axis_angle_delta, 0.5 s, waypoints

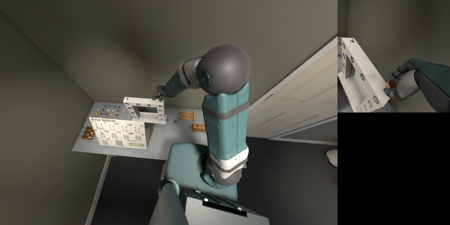R 444 351 372, -8 14 -99, 88 47 0, 19, tips 15 29 124, 21 63 125, 4 62 125. Base. Head 12 62. Camera 3 187 1028, 46 10 -88, 22 -98 0

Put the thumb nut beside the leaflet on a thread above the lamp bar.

position: 0.1 -0.1 -0.8; rotation: -0.56 -0.69 -0.46 0.2; gripper: 0.5; thumb: 0.1 1.9 -0.6; index: -0.1 -1.3 -0.4; middle: 0.1 -0.7 -0.3
base: 0.0 0.0 0.0
